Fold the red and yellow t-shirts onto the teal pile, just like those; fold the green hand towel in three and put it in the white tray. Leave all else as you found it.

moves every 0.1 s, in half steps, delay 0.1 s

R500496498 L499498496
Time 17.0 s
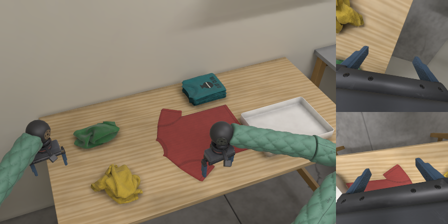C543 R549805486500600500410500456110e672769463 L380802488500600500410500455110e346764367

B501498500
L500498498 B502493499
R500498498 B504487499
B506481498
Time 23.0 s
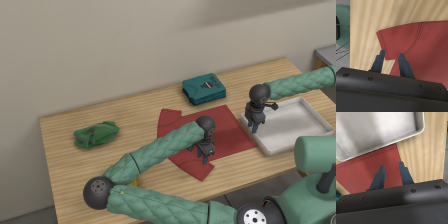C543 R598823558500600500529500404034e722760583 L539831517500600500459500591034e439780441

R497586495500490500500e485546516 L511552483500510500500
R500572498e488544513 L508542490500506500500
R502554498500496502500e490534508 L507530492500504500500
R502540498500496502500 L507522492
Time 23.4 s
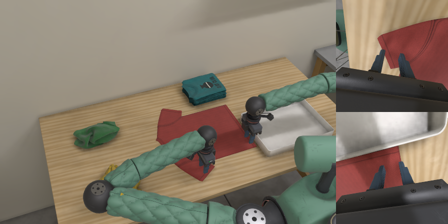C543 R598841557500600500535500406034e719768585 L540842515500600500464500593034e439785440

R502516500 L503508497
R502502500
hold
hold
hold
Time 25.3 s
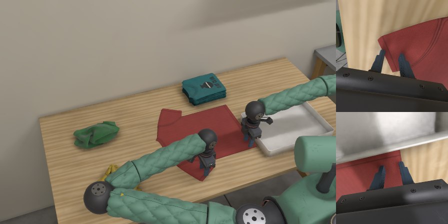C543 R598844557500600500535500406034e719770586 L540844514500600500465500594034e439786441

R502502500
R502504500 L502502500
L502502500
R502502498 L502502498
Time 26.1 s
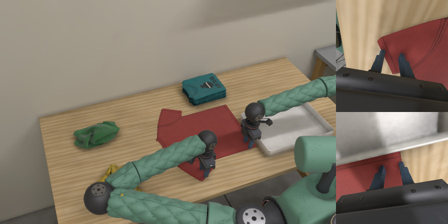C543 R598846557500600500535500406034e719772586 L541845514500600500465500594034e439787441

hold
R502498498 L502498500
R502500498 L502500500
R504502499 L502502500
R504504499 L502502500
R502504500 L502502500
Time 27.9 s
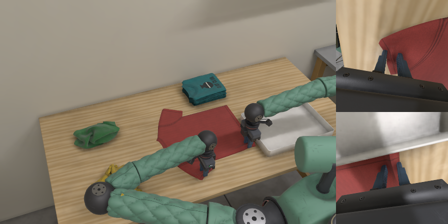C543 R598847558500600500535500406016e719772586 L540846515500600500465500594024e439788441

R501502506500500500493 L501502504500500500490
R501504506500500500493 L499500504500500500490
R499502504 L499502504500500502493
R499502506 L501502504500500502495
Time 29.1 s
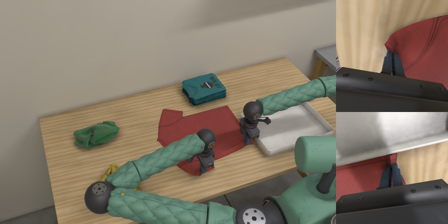C543 R597847560500600500535500406005e718773586 L539846517500600500465500594004e439788442

R502490500496500499500 L501472504496498499500
R500484502493500497500 L499458506493500497500
R500480502493500497500 L498452511493502497500
R501478504493500497500 L496448517493500497500
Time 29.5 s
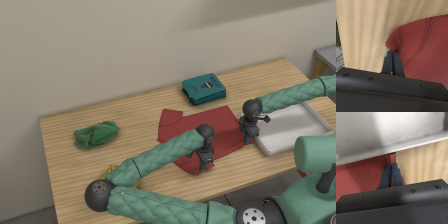C543 R596844561502600495535495407005e718772586 L539839519502600496465505594004e440785443

R499476506491500498500 L491448526491500498500
R498476509489500496500 L488448537489500496500e509480531
R496478511489500496500 L484452547489500496500e510482535
R497480513491500496500 L479454556491500496500e513486540
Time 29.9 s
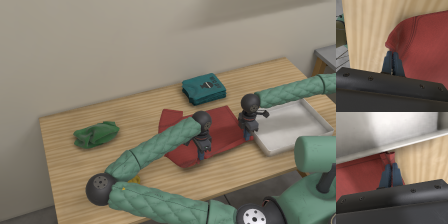C543 R596840563504599488535487407005e718771586 L536829527504599488465512593004e441781448

R495480515491500496500 L476462560491500496500e513490542
R494484518489500496500 L476470569489500496500e515490550
R494488520489500496500 L473480573489500496500
R494492520489500496500 L474490577489500496500
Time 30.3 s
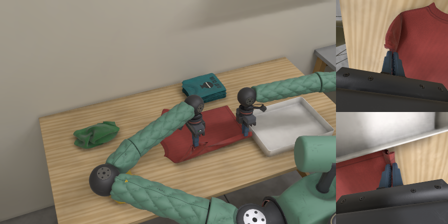C543 R594837567507598480535479409005e716772587 L530823542508598480466521591004e444778457

R496496519489500496500 L473502573489500496500
R496500519489500496500 L473512572489500498500
R496506517489500496500e479512507 L476522567491500498500e525512560
R495510513489500496500 L480530558491500496500e522514553
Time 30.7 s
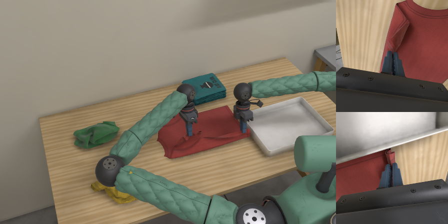C543 R593837571510596472534471411005e713773588 L524825557510595472466530589004e448780468

R496510511491500496500 L482536549491500496500
R498512509491500496500 L486540540491500498500
R500512508491500498500 L490544531491500498500
R499514506493500497500 L495542522493500497500
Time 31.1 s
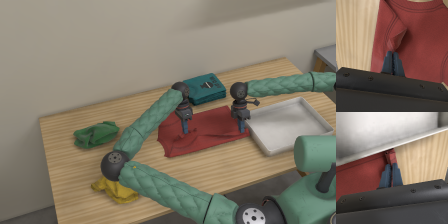C543 R592841574513593465533463413005e710776589 L520836567514593465467538587004e451784475

R501514504493500497500 L497540515493500497500
R500514500493500497500 L498536509493500497500
R502510500493500497500 L501532504e511516522
L502518500498500500500
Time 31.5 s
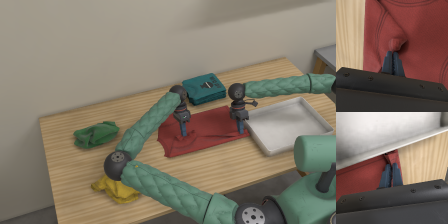C543 R591844574515591461532458415005e709779589 L520843569515591461468542585004e452788478

R502500498
hold
hold
R502498500
L502496500
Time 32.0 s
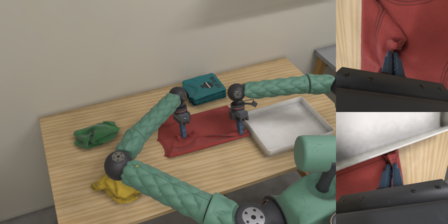C543 R591844574515591460532458415005e709779589 L520844569515591461468542585004e453788479

R504494499 L502486498498500498500
R503490497498500500500 L503476497
R503488495496500499500 L505470493496500499500
R503488495495500497500 L506472489494500499500
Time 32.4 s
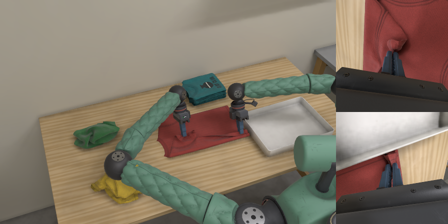C543 R592842574516590459532456416005e709779589 L520839568516590459468544584004e453787479

R503492495495500497500 L507480486493500497500
R503496495494500499500 L509492484495500497500
R503500495494500499500 L509506484495500497500
R503502495496500499500 L507518486494500499500
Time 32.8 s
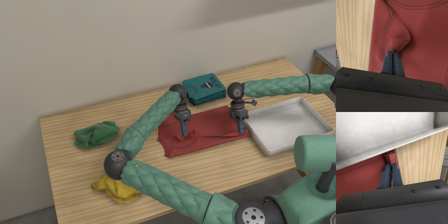C543 R592842573517588455531452418005e708780590 L521839566517588456469547582004e452787478

R503506495496500499500 L506522490494500499500
R503506497496500499500 L505520495
L503512497
R502498500
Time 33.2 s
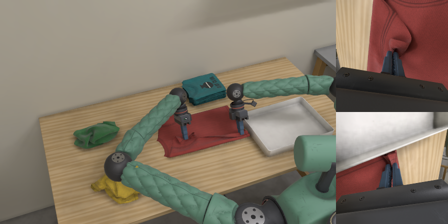C543 R592844573518586453531450419005e708782590 L521843565518587453469550581004e452790478

hold
hold
hold
R502496500500500500529 L502494500500500500530
R502492500 L502492502
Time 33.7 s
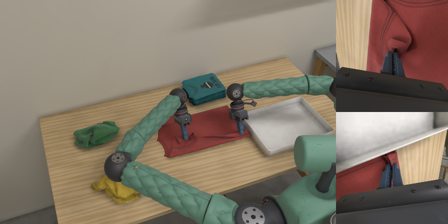C543 R592843573518586453531450419006e708782590 L521843565518587454469550581004e452790478

R500488502 L501490504
R499488504502500500500 L499488506e507498513
R496490511509500502500 L496488511507500503500e506490511
R496492517515500505500e494488499 L494490518513502505500e504492507
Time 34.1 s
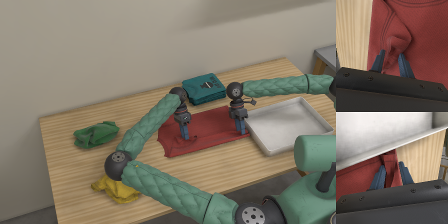C543 R591842574517588455531452418034e707780590 L521842566517588455469548582034e453788479

R493496526520500508500e496486499 L491494524520502508500
R489496533525500511500 L491496533524500509500
R488498537527500510500 L488498537527498510500
R487492542527500510500 L487492542527500510500
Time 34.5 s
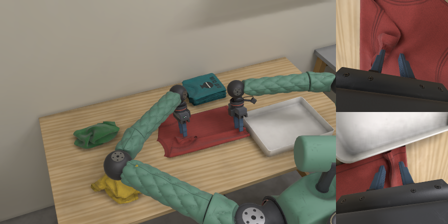C543 R589841581511595471533469411034e708776589 L518841573512595470467532589034e452787478

R482482549527500510500 L484480551527500510500
R482468557527500510500e489478498 L482468557527500510500e510486518
R480456560525500511500e487472499 L481456562527500510500e514480519
R482450557523500509500 L482450557524500509500e513480520
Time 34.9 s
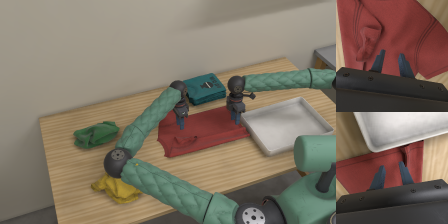C543 R584836593504599489535488407034e708770588 L514836585504599489465512593034e453783479

R486456550520500508500 L484456549520500508500
R492466537515500505500 L489466535514500507500
R496480519509500502500 L494480520
hold
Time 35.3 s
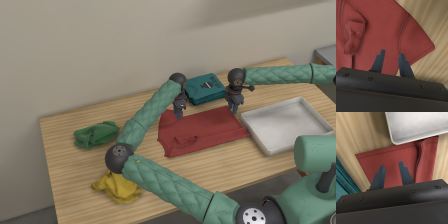C543 R582829601501600500535500406034e707766588 L511829593500600499465501594034e454780481

L502498498502500500500
L503498497
hold
hold
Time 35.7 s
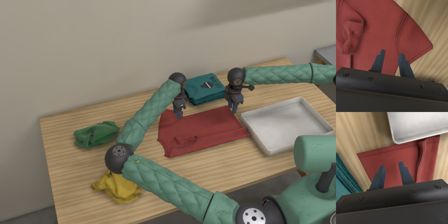C543 R582829601501600500535500406034e707766588 L511829593500600500465500594034e454780480

hold
R497498513500500502493 L497496515500506500493
R490498529 L488498531500514500500
R485504544 L482504549500522500500
R481510553e461516509 L478508558500528500500e530510551
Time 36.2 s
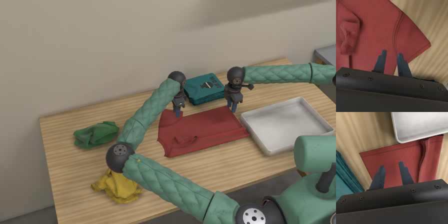C543 R580829605500600500535500406034e705768588 L509829598501600500471500596027e456781484

R479514554e461516509 L478512558500530502500e532510550
R482518549e463520508 L479516554500530502500e531514548
R486524540 L482522547502528502500e528518543
R487530536 L485528542502528502500
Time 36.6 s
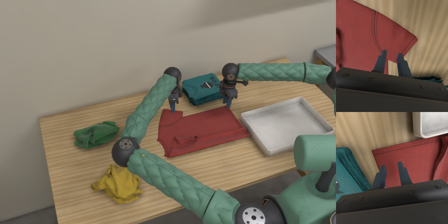C543 R576833617500600500535500406027e699770589 L504833610500600499493501600027e461782492

R490538529 L489540533500520502500
R495548522 L493548524500512500500
R497544513 L495542515500506500500
R499528504 L497528507502504500500
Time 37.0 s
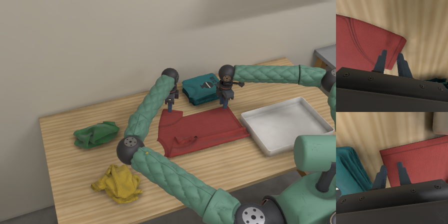C543 R574843623500600500535500406027e696776591 L502843617500600499506501600027e464787496

R500510500 L502510502
R502502498
L504496499
hold
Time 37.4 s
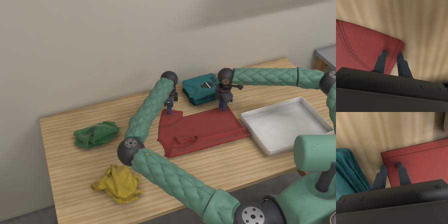C543 R573846623500600500535500406027e696777591 L502845618500600500507500600027e464788496

hold
hold
hold
R502500500 L502500498
R502502500 L502502498
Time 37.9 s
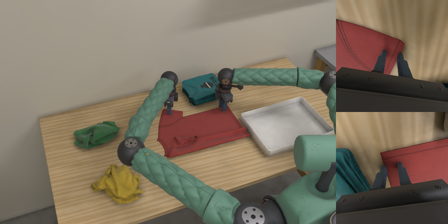C543 R573846623500600500535500406027e696777591 L502846618500600500507500600027e464788496

R502504500 L502504498
R502504498 L502504500
R502504498
R502506500
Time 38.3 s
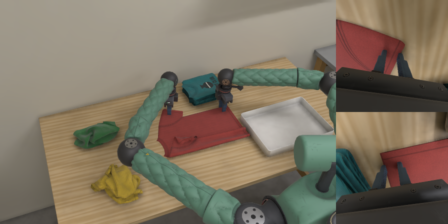C543 R573847623500600500535500406027e696777591 L502846618500600500507500600027e464789496

hold
R502504500 L502504498
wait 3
R502504498500500500490 L502504498498500500490
R503502495500500500490 L501504496498500500490
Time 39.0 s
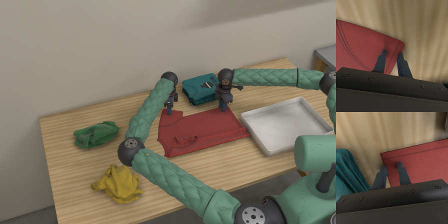C543 R573847623500600500535500406018e696778591 L502846618500600500507500600017e464789496

R503504495500500502490 L501504494500500500490
R505504495500500502491 L500504492500500500491
R505502493500500500491 L502504491498500500493
R505502493500500500494 L502502491
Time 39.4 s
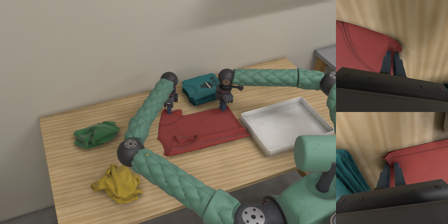C543 R574847622499600500535500406007e696778591 L501846617500600500507500600006e463789496

R503504493 L503502493500500500495
R505504493 L500504492
R505504493 L500504492
R505504493 L500504492
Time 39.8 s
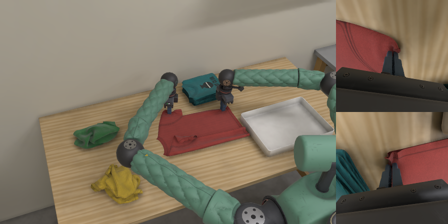C543 R574847621499600500535500407004e697778591 L501846616500600500507500600003e463789495

L501504494
hold
hold
R505498495504500501500 L504492489502496502500
R505492493507500503500 L506480482505492503500
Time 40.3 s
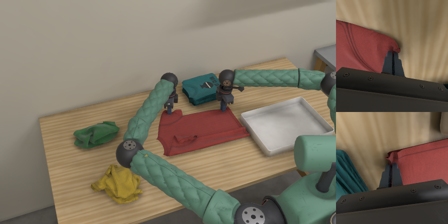C543 R574847621499600500535500407004e698777591 L502846615500600501507499600003e462789494

R506486489509500504500 L509468474509490504500
R508482488511500504500 L512460471511490504500
R508480488513500503500 L515456466513488503500
R505482487511500506500 L517458466513486503500
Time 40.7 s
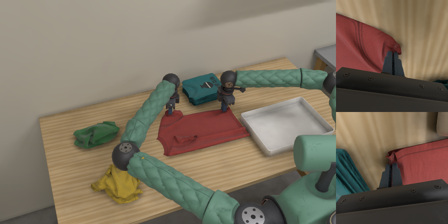C543 R575844619497600508535508407004e701775590 L503840610497600508500492600003e457786487

R507482486511500506500 L516462462513486503500e487486476
R509482486513500505500 L518462459513486503500
R509482484515500505500e510492498 L519460455515486503500
R506482482516500507500e510490498 L520464453515484503500
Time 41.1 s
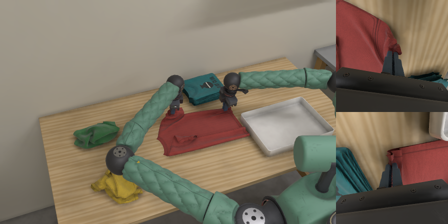C543 R576840616493598519535520408004e705773589 L507832601493598518489481597003e453782478

R508484482516500507500e510494498 L519470449517484502500
R510490481515500505500e510498498 L521478448517484502500
R509494484515500505500 L521490448516484500500
R508498482516500507500 L521502448516484500500
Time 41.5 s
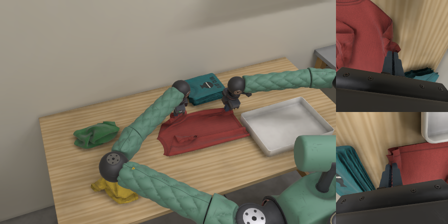C543 R577838612489595529534531411004e709770588 L510827591489595529479470593002e448781468

R510504481516500507500 L521514446516486500500
R510506479516500507500 L523520446518486500500
R508506482513500505500 L521522448516486500500
R508508482513500505500 L521524448516486499500
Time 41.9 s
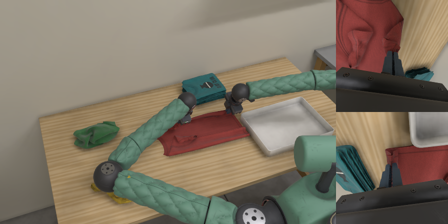C543 R579839609485591539532542415004e713770587 L514831580485591539469458585002e444785459

R509510484513500505500 L520526451516486499500
R508510482513500505500 L518528453514488499500
R507508484511500504500 L519526457512490499500e494520481
R507508486511500504500 L518526459512490499500e494516481
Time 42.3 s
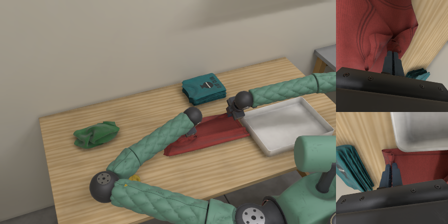C543 R580842605482586548531551420004e714772587 L518837570482586547461449577002e441789452

R508508488509500504500e502506502 L516524462512492499500
R508506488509500504500 L513522466510492498500
R505500493 L508510482506496499500
L505504493
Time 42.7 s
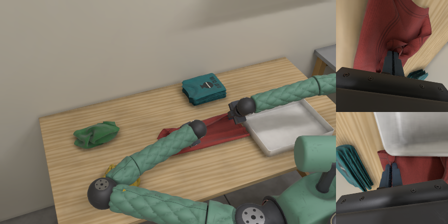C543 R581844603479582554529558424004e715772587 L521842563480582553456444570002e440792447

hold
hold
hold
hold
L500484502498502500500
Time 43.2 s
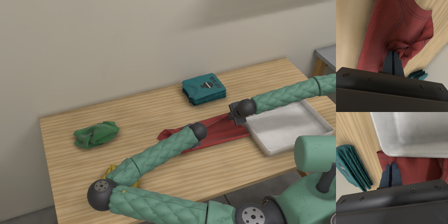C543 R581844603479582554529557424004e715772587 L521842562480582553456444570002e440792447

L499470506494506501500
L496454511486510501500
L493446516482512502500
L491440523480514502500
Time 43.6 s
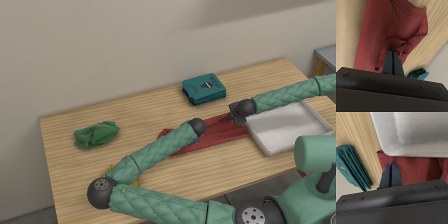C543 R581844603479582554529557424004e715772587 L520836564482586549460448576002e441787449

L490444527480516502500
L487448534480514500500
L484454538481510498500
L483460543481510496500
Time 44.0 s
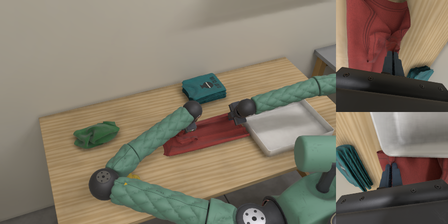C543 R581844603479582554529557424004e715772587 L516824572487593535469462587002e443782456

L481464545481510496500
L482472549481510496500e522482555
L482478551481510498500
L484482547483512498500
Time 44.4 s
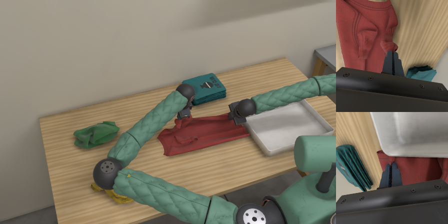C543 R581844603479582554529557424004e715772587 L513819581492597524475475593002e447777466

L486486540487510497500
L488490531489508498500
L493494522494506499500
hold
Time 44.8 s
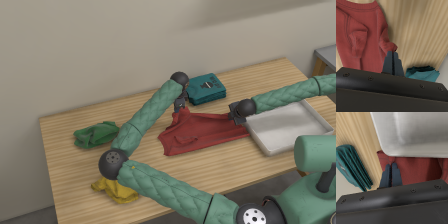C543 R581844603479582554529557424004e715772587 L509817590495599514482485597002e450777473

L500496502498500500500
hold
hold
hold
